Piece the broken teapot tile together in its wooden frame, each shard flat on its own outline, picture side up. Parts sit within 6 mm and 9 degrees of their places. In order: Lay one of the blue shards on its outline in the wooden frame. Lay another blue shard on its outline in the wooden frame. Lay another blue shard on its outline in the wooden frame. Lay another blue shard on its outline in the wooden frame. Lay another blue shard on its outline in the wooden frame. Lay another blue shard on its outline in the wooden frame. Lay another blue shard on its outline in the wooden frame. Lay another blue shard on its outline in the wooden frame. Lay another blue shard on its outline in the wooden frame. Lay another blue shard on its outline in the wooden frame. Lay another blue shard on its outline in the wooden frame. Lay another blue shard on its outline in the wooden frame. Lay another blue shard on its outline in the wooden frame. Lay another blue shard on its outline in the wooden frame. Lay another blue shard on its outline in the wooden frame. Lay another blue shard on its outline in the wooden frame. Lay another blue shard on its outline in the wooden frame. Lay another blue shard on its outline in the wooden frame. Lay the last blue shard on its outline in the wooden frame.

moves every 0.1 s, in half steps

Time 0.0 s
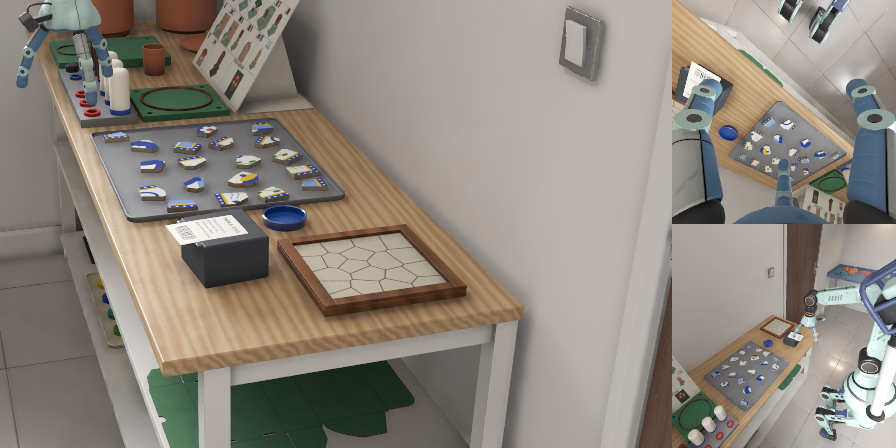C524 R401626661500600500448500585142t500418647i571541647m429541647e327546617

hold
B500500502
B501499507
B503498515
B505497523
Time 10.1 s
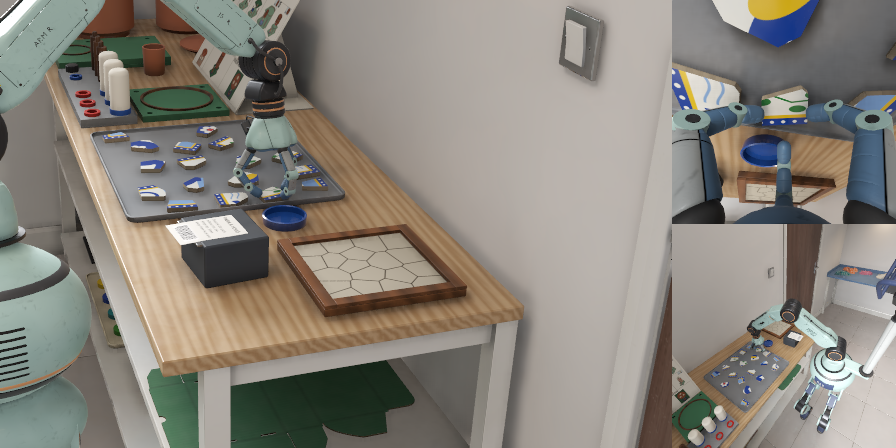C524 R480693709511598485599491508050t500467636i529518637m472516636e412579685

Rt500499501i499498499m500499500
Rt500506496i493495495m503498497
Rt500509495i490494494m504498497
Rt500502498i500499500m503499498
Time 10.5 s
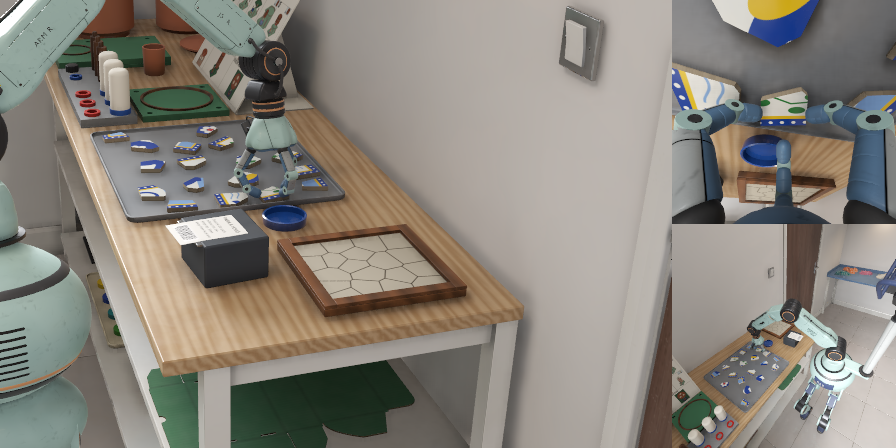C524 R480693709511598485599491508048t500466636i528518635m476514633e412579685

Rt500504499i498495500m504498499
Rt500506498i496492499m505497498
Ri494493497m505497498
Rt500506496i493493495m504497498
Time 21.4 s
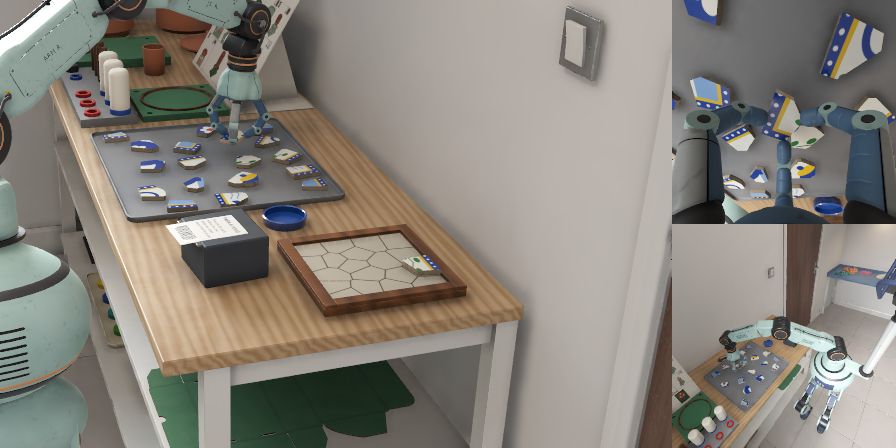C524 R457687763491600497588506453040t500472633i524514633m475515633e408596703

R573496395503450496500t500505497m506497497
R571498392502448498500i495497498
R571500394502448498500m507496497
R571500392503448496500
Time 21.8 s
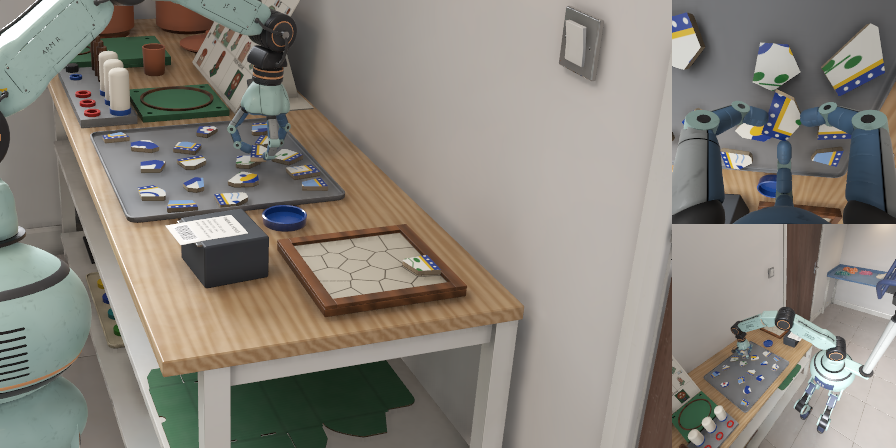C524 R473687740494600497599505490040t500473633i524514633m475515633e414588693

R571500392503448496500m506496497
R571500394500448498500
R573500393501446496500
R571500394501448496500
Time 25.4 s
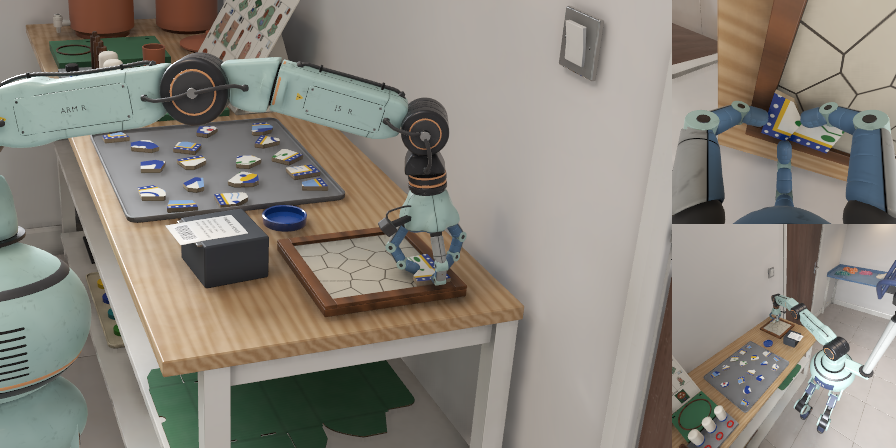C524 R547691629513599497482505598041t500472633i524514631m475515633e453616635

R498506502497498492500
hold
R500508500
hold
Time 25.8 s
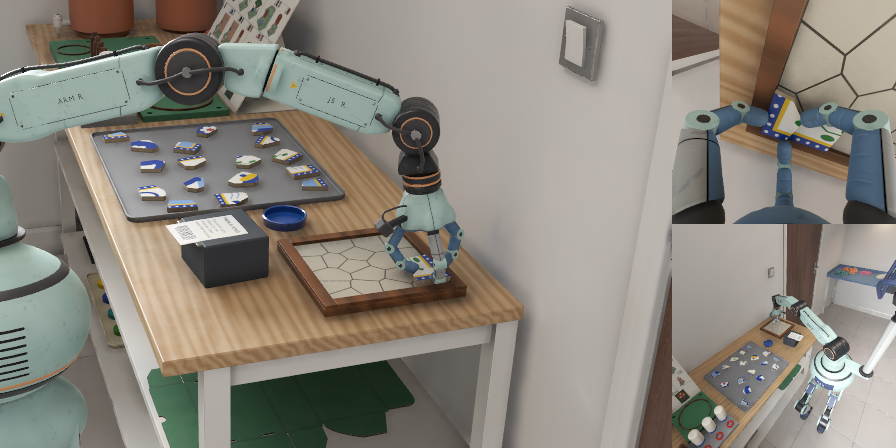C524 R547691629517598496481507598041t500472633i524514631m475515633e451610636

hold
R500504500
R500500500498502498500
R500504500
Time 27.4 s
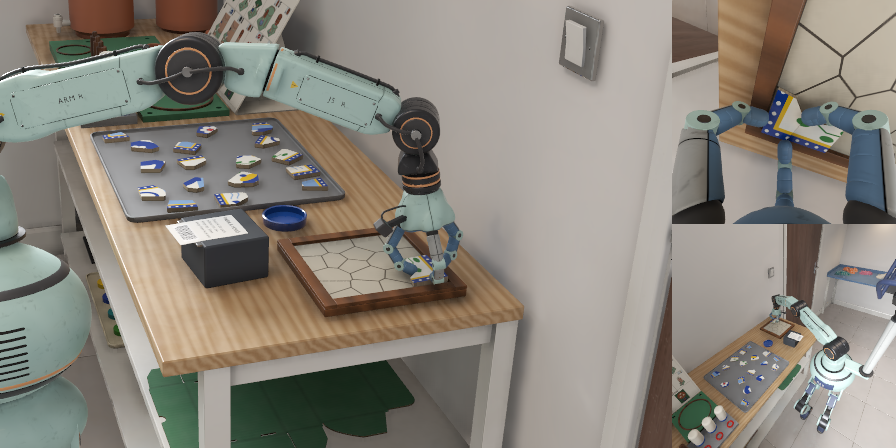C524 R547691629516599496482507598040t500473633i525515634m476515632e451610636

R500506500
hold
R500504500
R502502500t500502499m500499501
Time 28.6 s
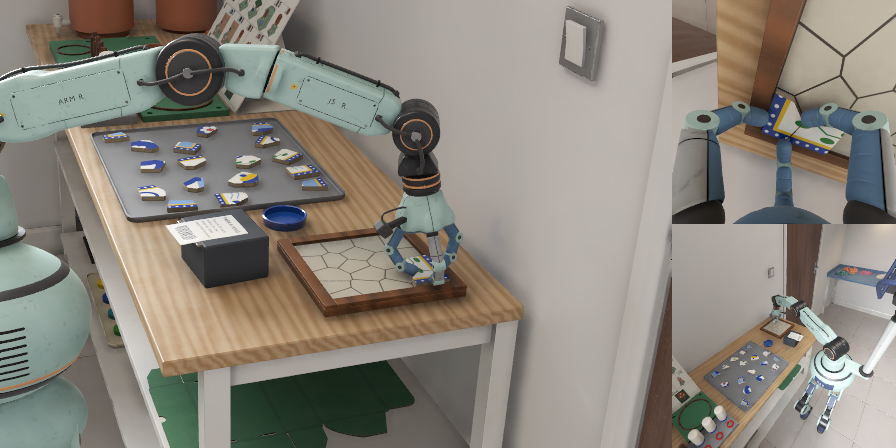C524 R547692629516599496482507598039t500472633i524516633m478513631e452611636

R500488500i505502501m495503500
R500484502i503501500m496502501
R493484509500504500500m497502501
R485486522500510500500t500499500
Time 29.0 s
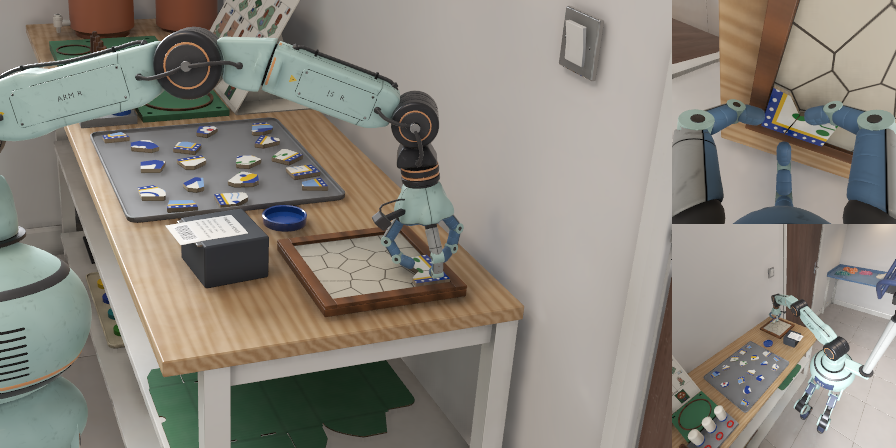C524 R546689631516599495484507598047t500468633i528517633m473515632e451608637

R472486545502516502500i500499500m499501501
R457484567504524503500
R442490587504532503500
R432494602503538504500
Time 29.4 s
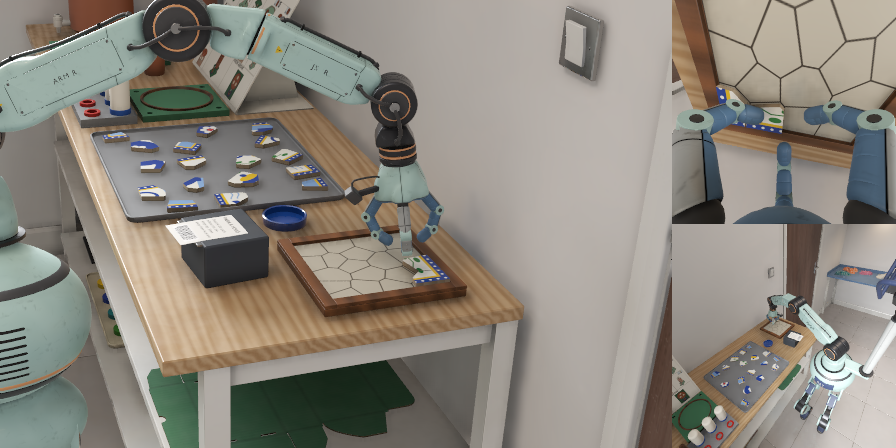C524 R537686644514599495501505600048t500468633i528516633m472516633e445597646

R429498610503542504500
R429500608503542504500
R429500606503542504500
R429500606503542504500
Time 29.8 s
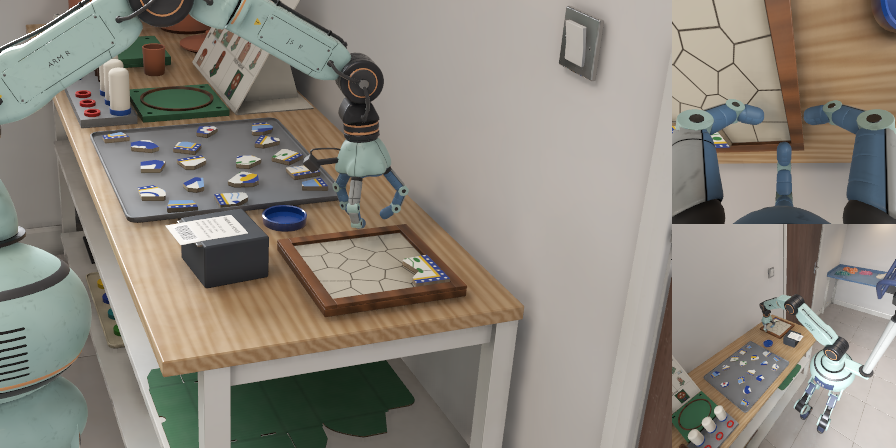C524 R519686670509599493536503593048t500468633i528516633m472516633e436588660

R427500609504542503500
R429500610502540502500
R429500608501540504500
R429500608501542504500
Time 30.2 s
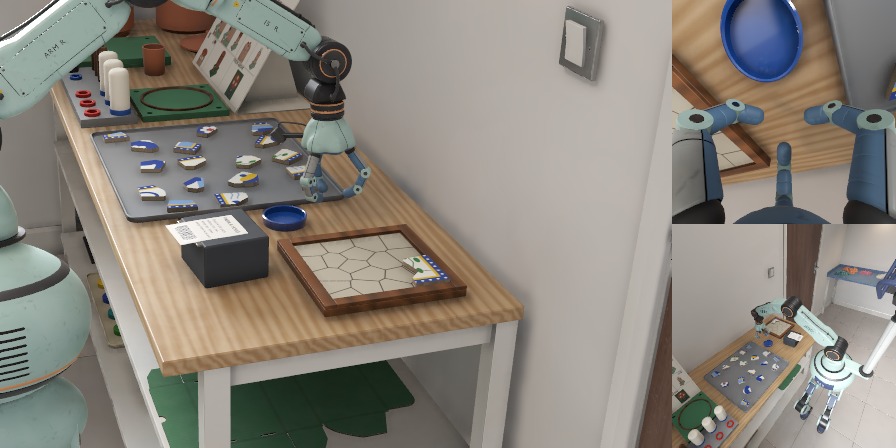C524 R503686694506599492563503578048t500468633i528516633m472516633e427584673

R429500608502542502500
R429500608502542502500
R429500606501542504500
R429500608502542502500
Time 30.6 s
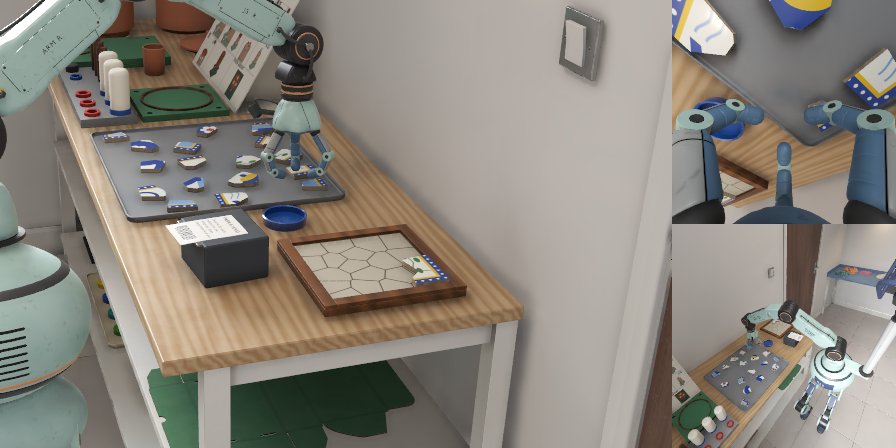C524 R488686718501600491584504554048t500468633i528516633m472516633e419584684

R429500608500542502500
R429502608500542502500
R431506608500542502500
R434512600498540502500
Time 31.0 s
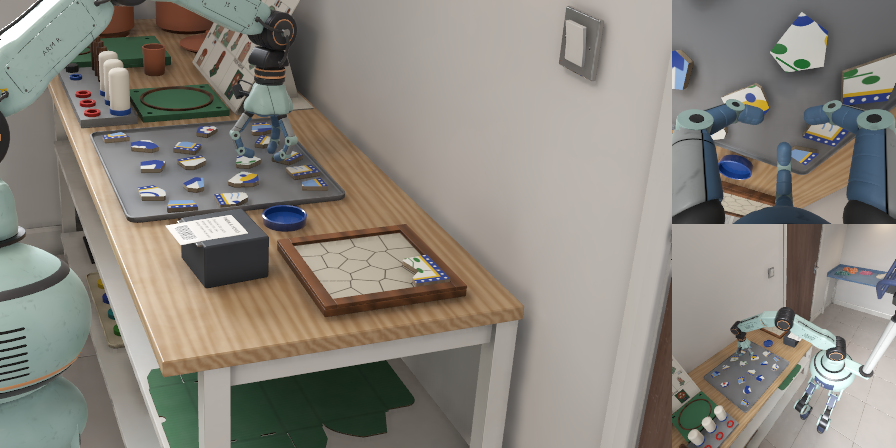C524 R472687742498599490597505525048t500468633i528516633m472516633e413589694

R444520583498532502500
R460526561500524502500
R475524539500516500500
R487518522500508500500
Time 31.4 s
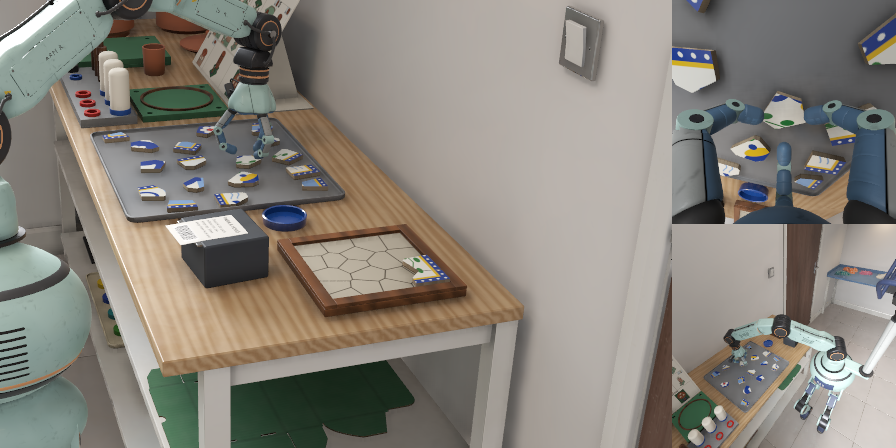C524 R464692754495599489599506509048t500468633i528516633m472516633e411597701

R495518509502504500500
R500518502
R500514500
R500510500
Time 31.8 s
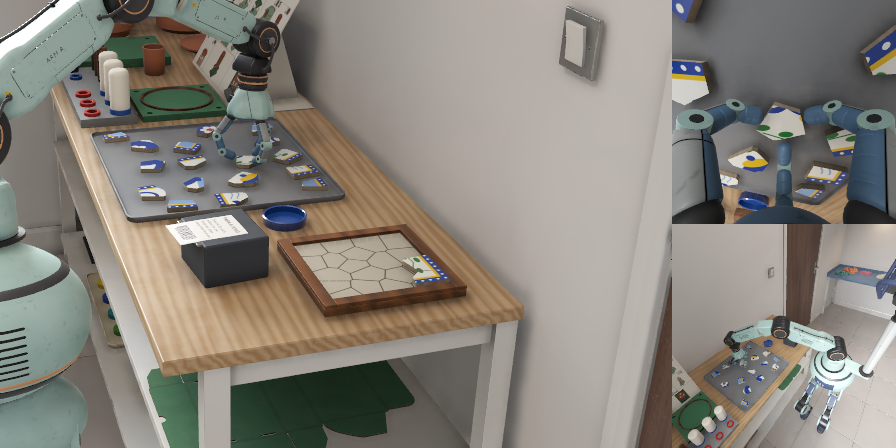C524 R463695755495599490600506507048t500468633i528516633m472516633e411599702

R500506500
hold
hold
Rt500505500i496498500m504497500
hold
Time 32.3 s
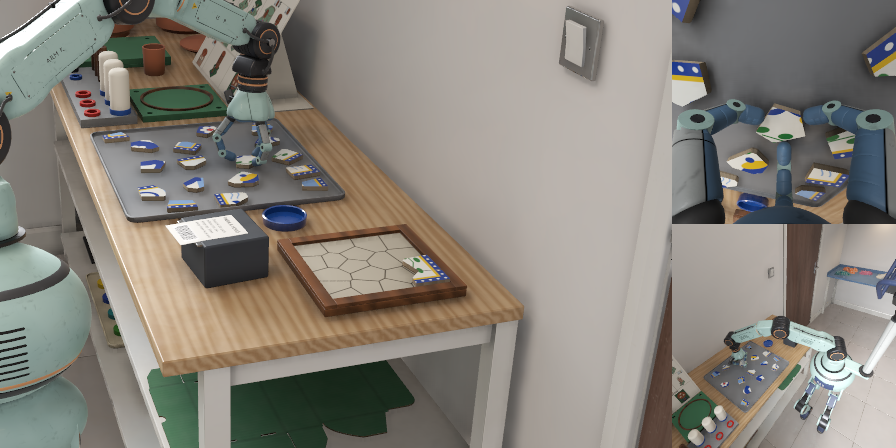C524 R463695755495599490600506508045t500470633i526515633m474515633e411599703

Ri496497500m504497500
Rt500505500i495497500m505497500
Rt500503499i497498498m503499498
Rt500505498i495497497m506497497
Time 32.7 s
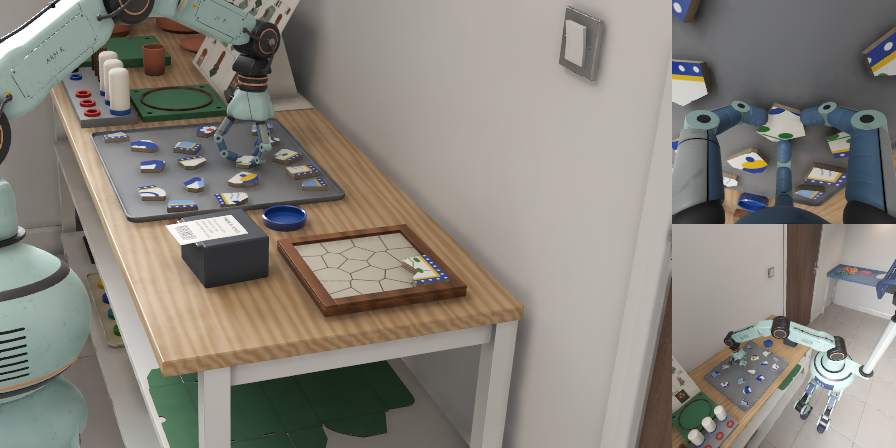C524 R463695755495599490600506508040t500472633i524514633m476514633e411599703

Ri495497496m506496496
R500498500t500504498i497498497m504497497
R500494500i497498498
R500488500
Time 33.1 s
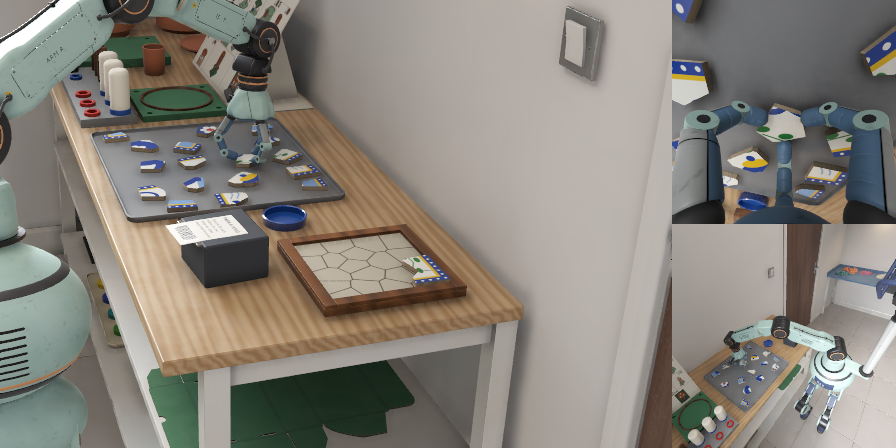C524 R463695755495599490600506508040t500472633i524514632m476515633e411599702

R500482498
R505478491500498500500
R513476480500494500500
R526476457500488500500
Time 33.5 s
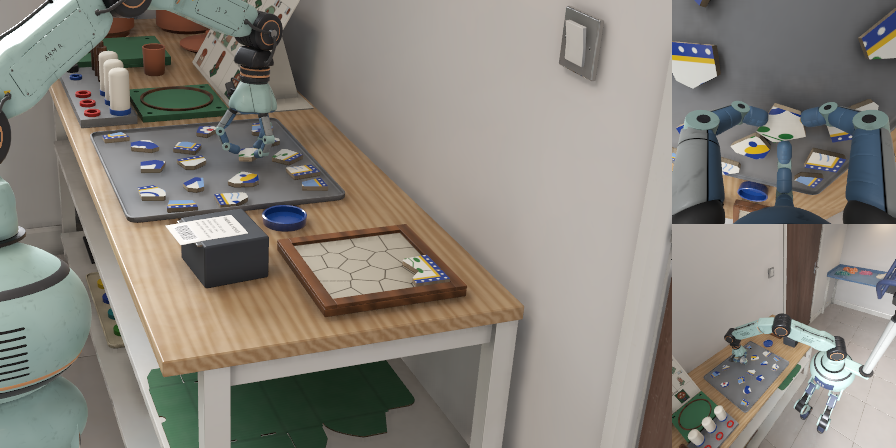C524 R465690752495599490599506510040t500472633i524514632m476515633e411596701

R539476435502482500500
R555482408502474500500
R563490391500470500500
R566496384500468500500
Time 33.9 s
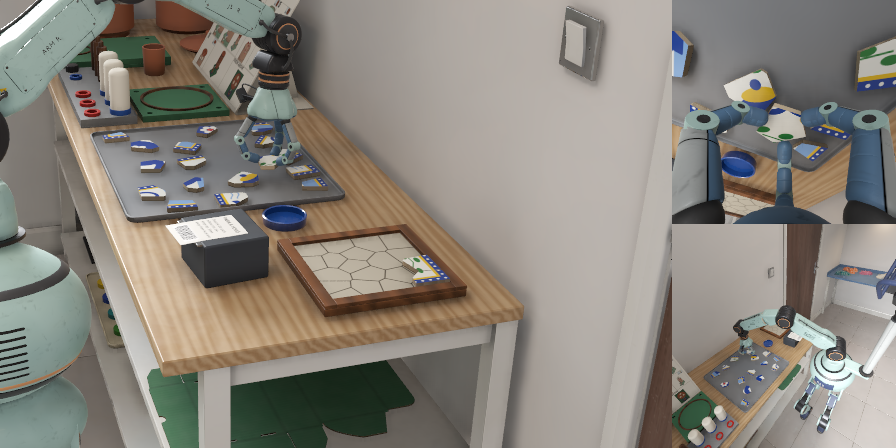C524 R478687730497599490595506530040t500472633i524514632m476515633e414588692

R568498384500466500500i496498499m504495498
R568500386500468500500t500505497i495497498
R565500388500468498500m505495497
R566500386500468498500
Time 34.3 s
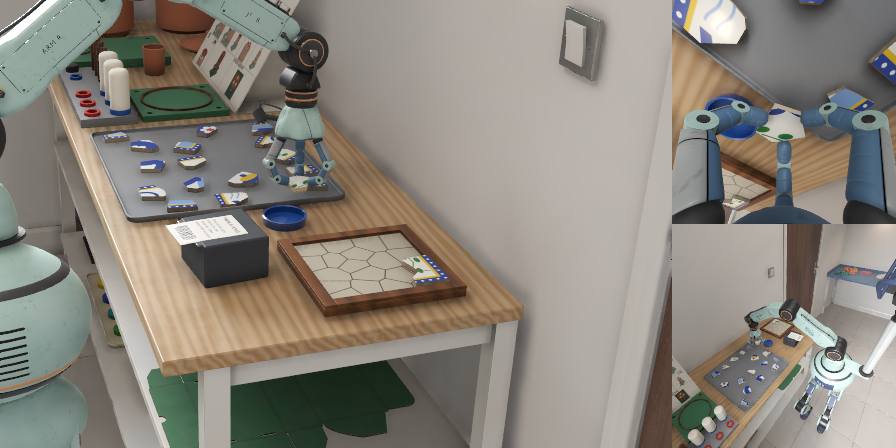C524 R492687705500600491585505553040t500472633i524515633m475514633e421583681

R568500384498466498500
R568500386498466500500
R566500386498468500500
R568500386498468498500
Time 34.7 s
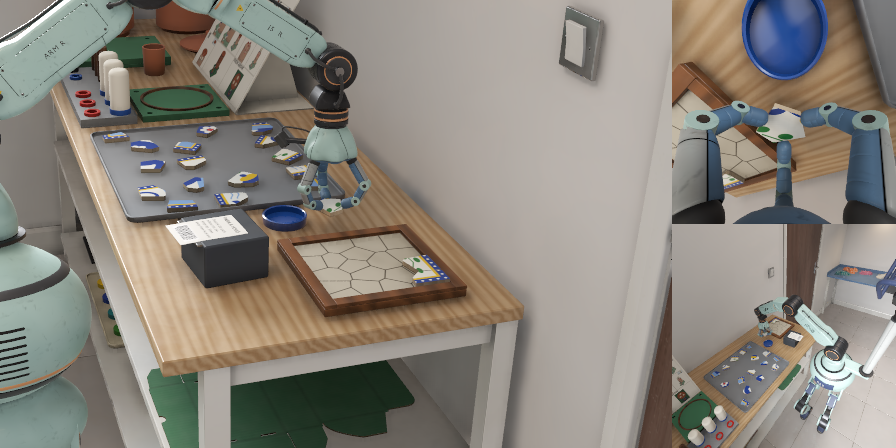C524 R507687680503600491569505572040t500472633i524515633m475514633e429584669

R568500386498468498500
R568500384498468500500
R566500384498468500500
R565502388498468498500
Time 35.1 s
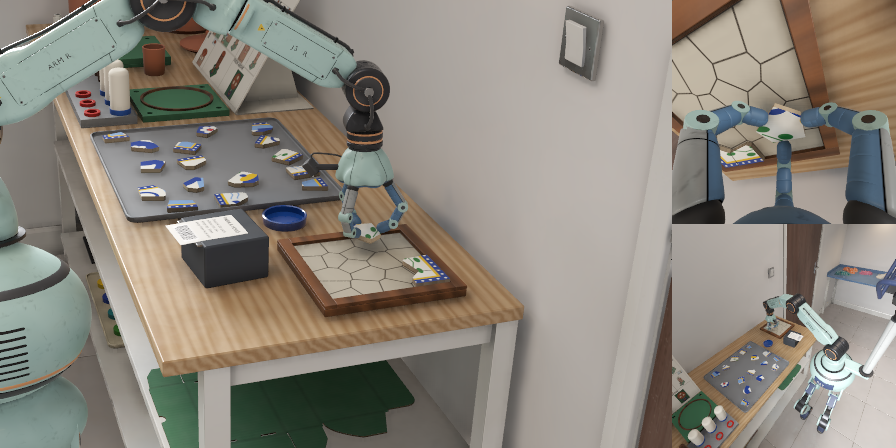C524 R520687657504600491552505585040t500472633i524515633m475514633e438589656

R563504393498468498500
R553506408498474498500
R542508431498480498500
R528508455498486498500
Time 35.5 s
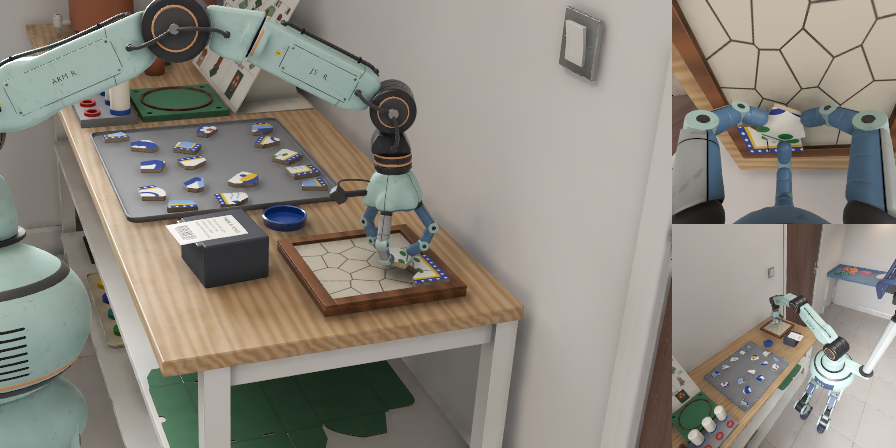C524 R533688636507599492532505594040t500472633i524515633m475514633e445597644

R516508474498492500500
R508504489
R503502496
hold
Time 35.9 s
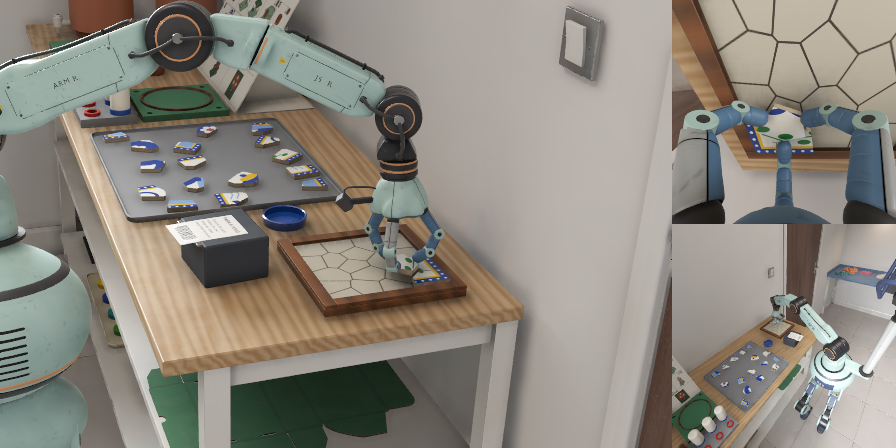C524 R534689633507599492530506595040t500472633i524515633m475514633e447600642

R500498500500500498500
hold
hold
R500504500498498500500
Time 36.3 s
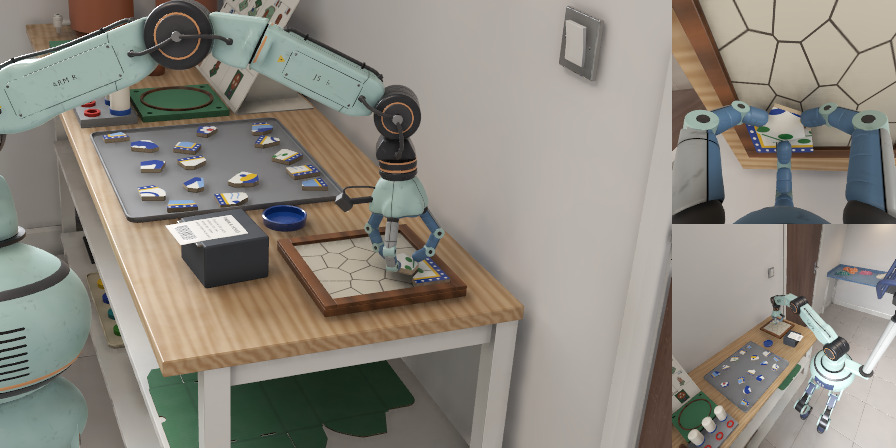C524 R534689633508599492530506595040t500472633i524515633m475514633e446599642

R500506500496498501500i497497499
R500510500496498501500
R500512500
R500508502
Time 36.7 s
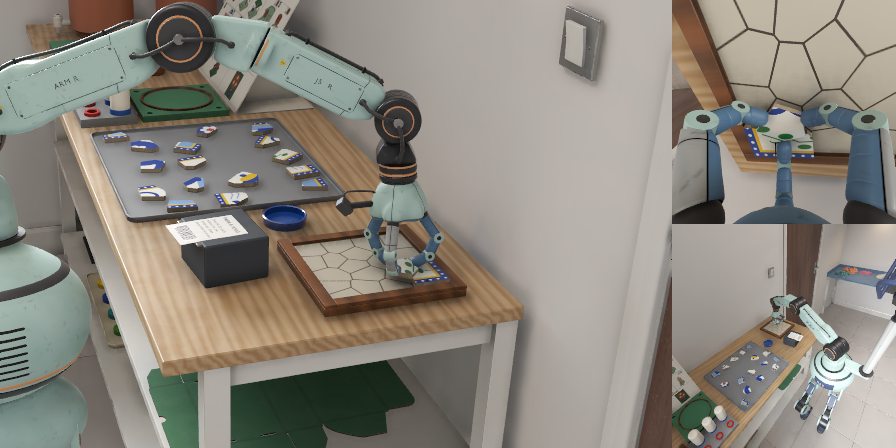C524 R534691633508599489529508596040t500472633i524515633m476515633e447600642

R500506502
hold
hold
hold
Rt500503499i498499499m502497499
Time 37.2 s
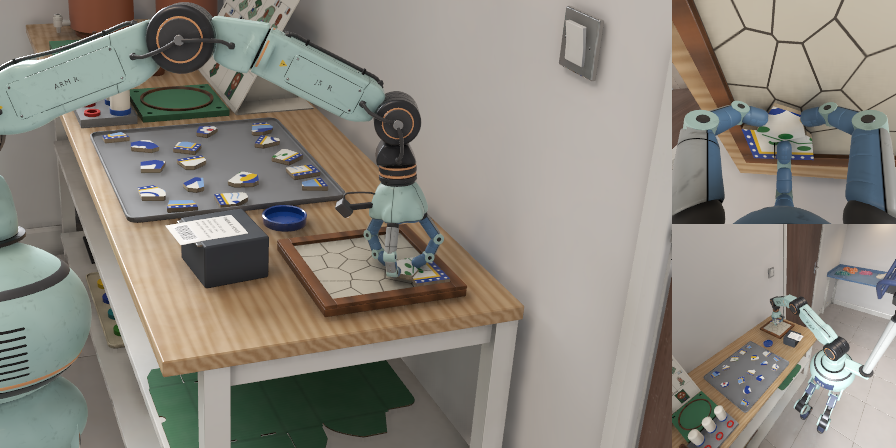C524 R534692633508599489529508596040t500472633i524514633m476514633e447600642

R500498500t500500501i499500500m501500500
R500496500t500498500i502501500m498501500
R500494500t500495500i504502500m496502501
R500488500t500493503i508504505m493504505
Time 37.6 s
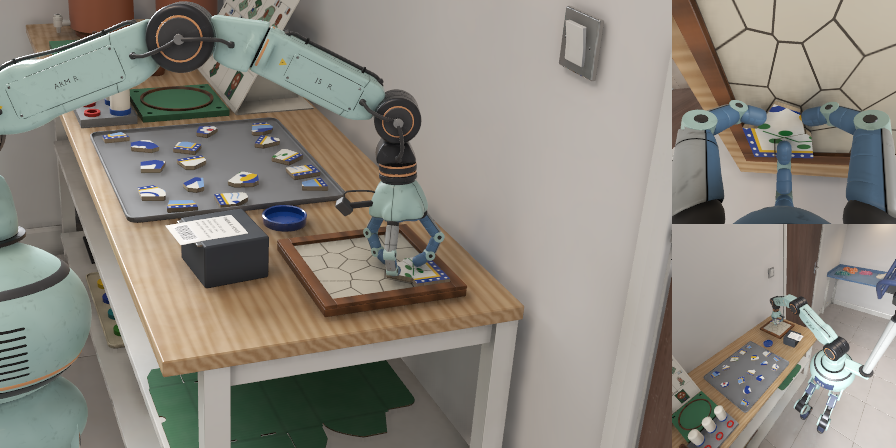C524 R534691634508599489529508596045t500469633i526516633m473516633e447600642

R498484502t500494504
R495484509500502500500i504502504
R491484523502506500500
R484482544504512499500
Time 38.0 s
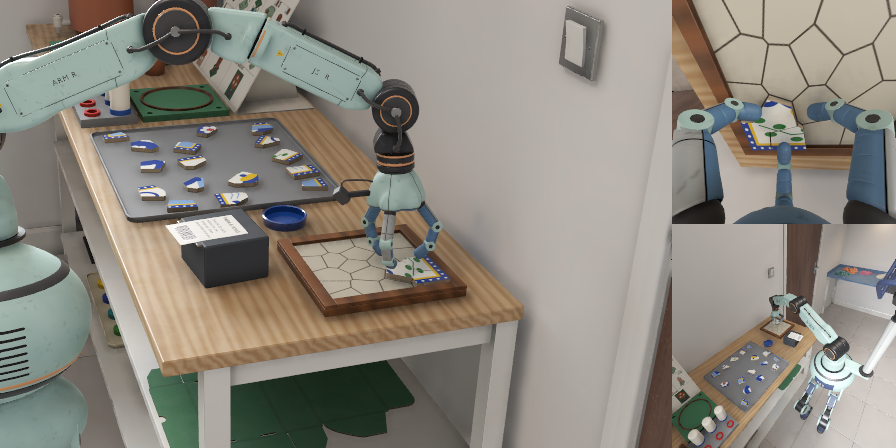C524 R533687637508599490532507595056t500465637i531518638m469518638e446598644

R475480567506518497500
R466486590506524499500
R459494608508528499500t500499500
R458498615510530499500
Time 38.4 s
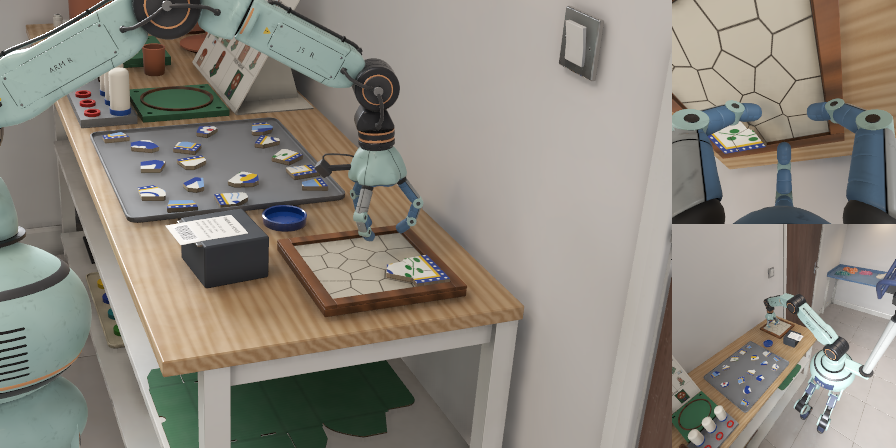C524 R525685658508599494549501587056t500464637i531518638m469518638e440591653

R458498615510530499500
R458500615510530499500
R456500615510530499500
R456500615510530499500
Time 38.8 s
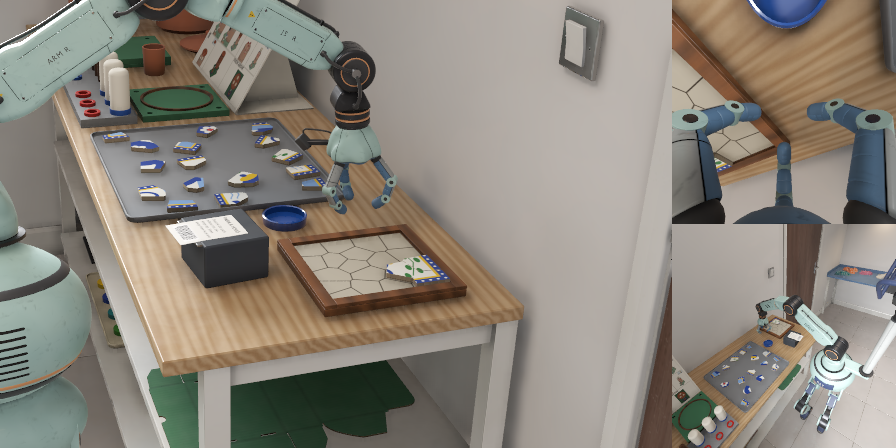C524 R517684681508600499566496575057t500464637i531518638m469518638e433587665

R459500612510530499500
R456500615512530502500
R456500615512530502500
R459500614510530501500
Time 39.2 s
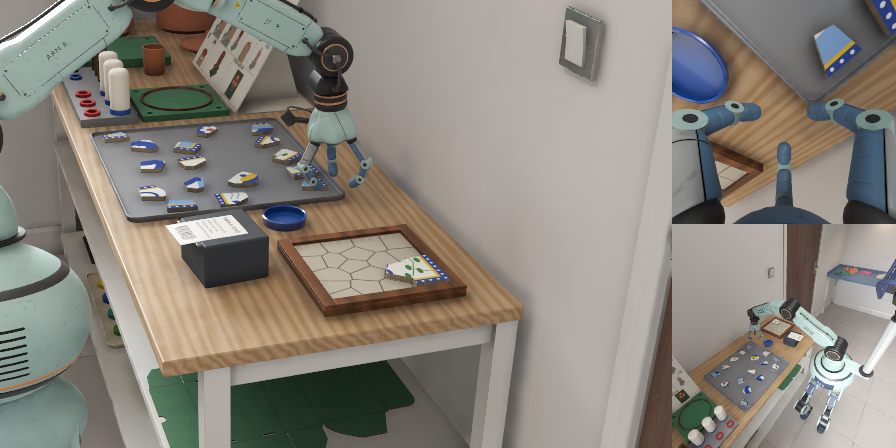C524 R506684709509600505583490555057t500464637i531518638m469518638e427586675

R458500615510530501500
R459500614512528504500
R456500615512528504500
R457502613510530503500
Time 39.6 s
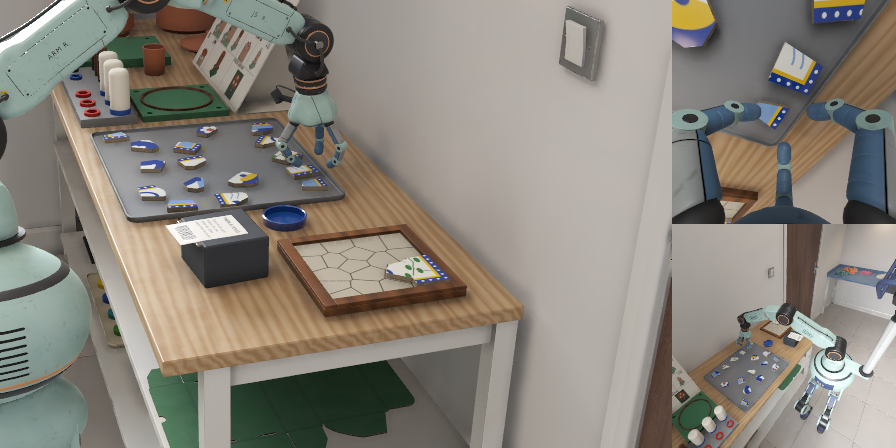C524 R497684735508599510593489534057t500464637i531518638m469518638e423590685

R459504612510530503500
R459508612512530504500
R461512608512528504500
R468520589510522503500
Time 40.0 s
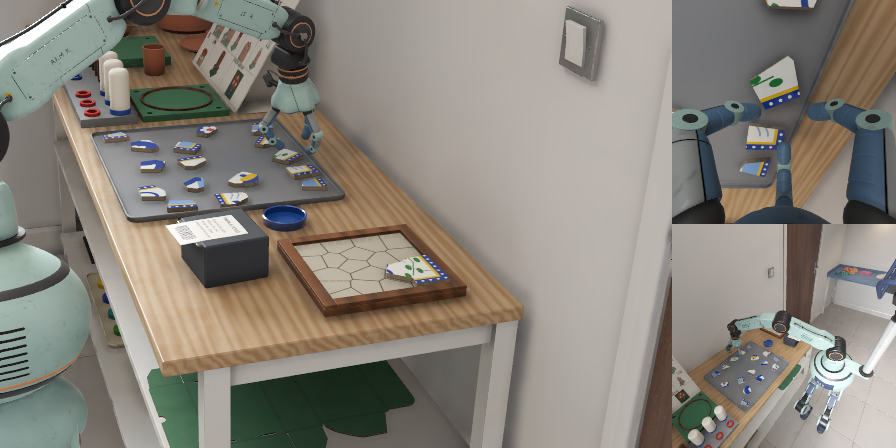C524 R488687759508598515599490512057t500464637i531518638m469518638e419597695

R477524566508516501500
R487522541504510501500
R491518523502506500500
R497516510
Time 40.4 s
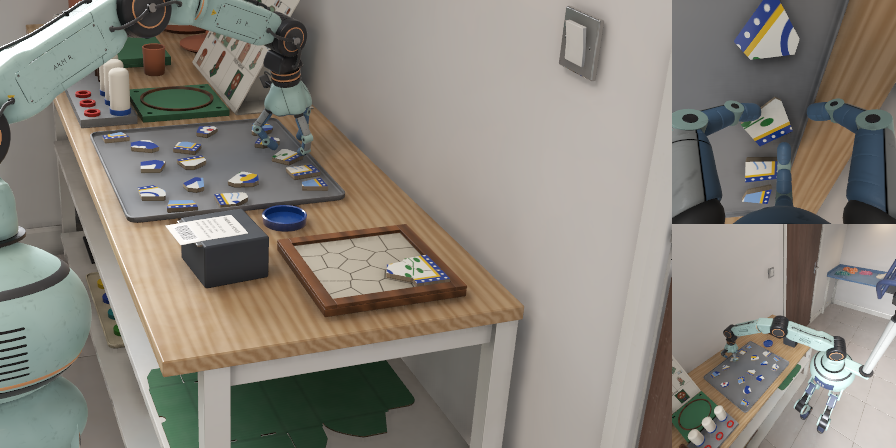C524 R485691767509598517599490505057t500464637i531518638m469518638e418604699

R500518502
R500514500
R500508500
R500504500
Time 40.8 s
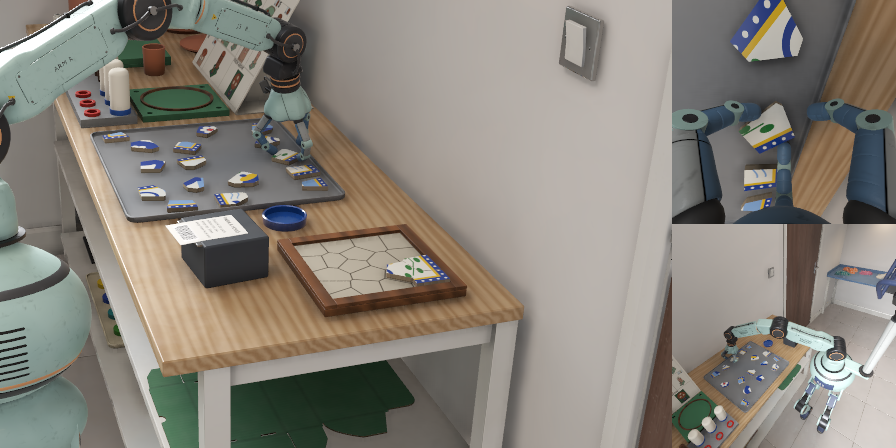C524 R485694767509598517599490505057t500464637i531518638m469518638e419605700

hold
hold
hold
R500498502
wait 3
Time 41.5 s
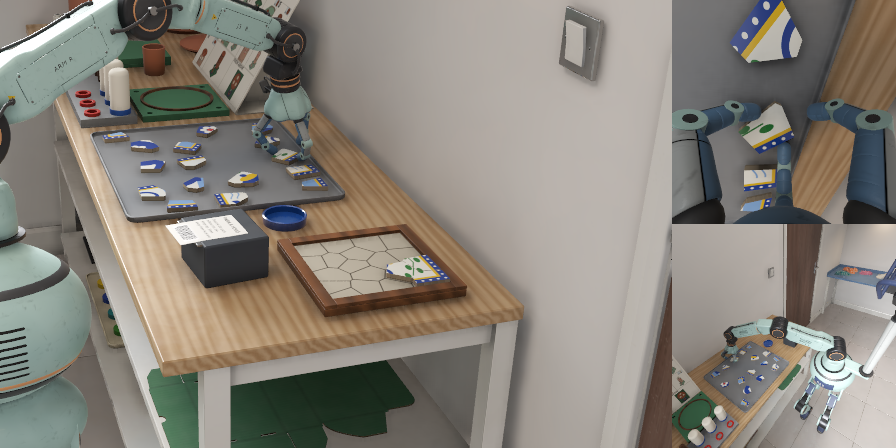C524 R485694767509598517599490505057t500464637i531518638m469518638e419605700

Rt500511495i490494495m510494495
Rt500503499i497498499m503498499
Rt500503499i496497499m505497499
Ri499499500m503496499
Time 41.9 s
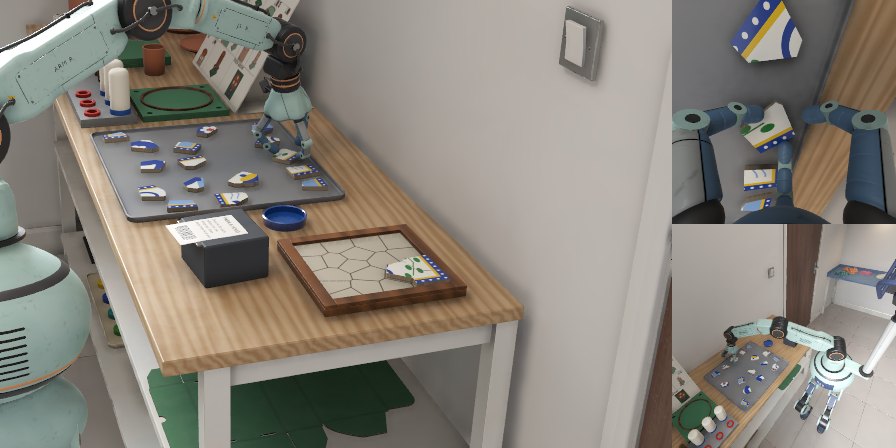C524 R485694767509598517599490505048t500467636i526515636m472518637e419605700

R500500500t500502499
R498496500m503497498
R498490500t500504498i498499498m504496497
R500486500t500505497i497498497m505495496
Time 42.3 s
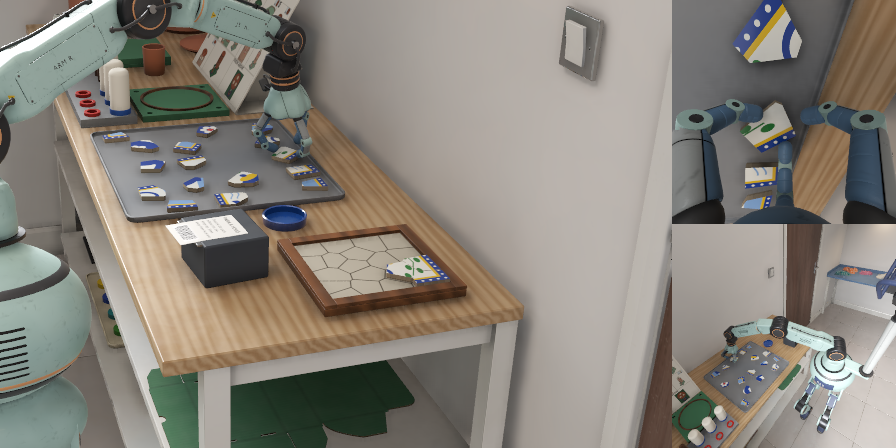C524 R485692767509598517599490505047t500466636i524514635m472518636e418604700

R503482494t500507495i495497494m507494493
R506478487500496500500t500508495
R514476468500492500500i498499497m506492494
R526474445498488502500
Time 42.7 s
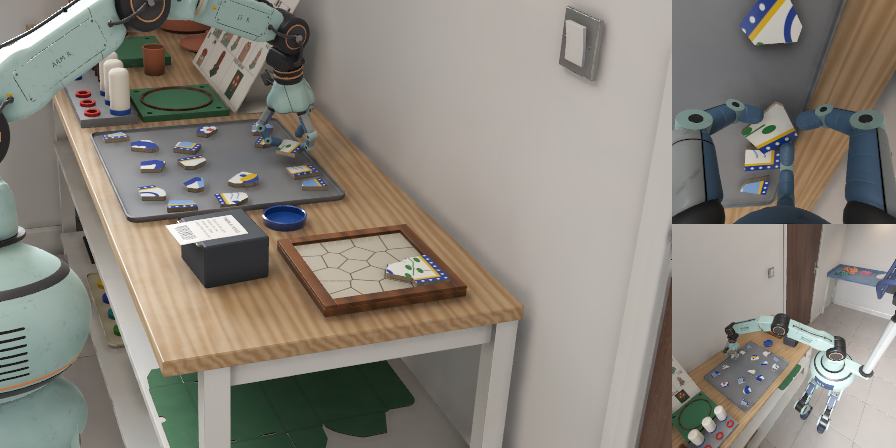C524 R487688764509598517599490508044t500467634i520512630m473520634e418601697

R537476420498480502500
R548486397498474502500
R554492384498472500500
R554498382498472500500t500507497i501500501m505490497
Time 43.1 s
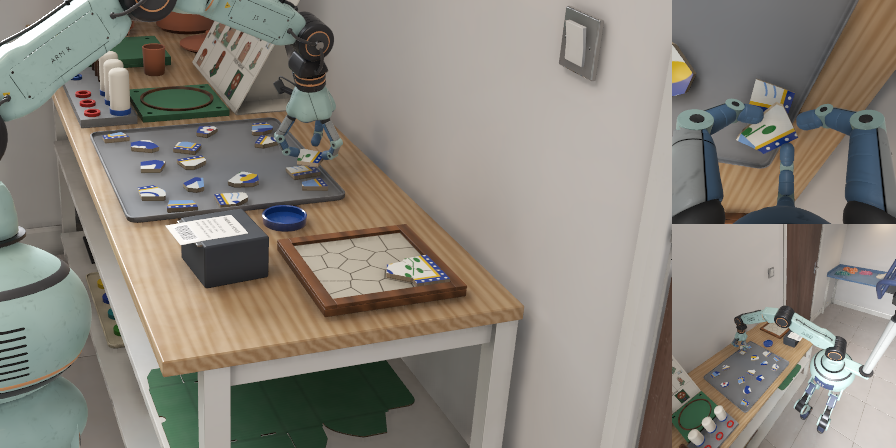C524 R498685739505598518595490528044t500467634i520512630m473520634e423594688

R554498382498472502500
R556500380498472502500
R556500380498470500500
R554500384500470500500
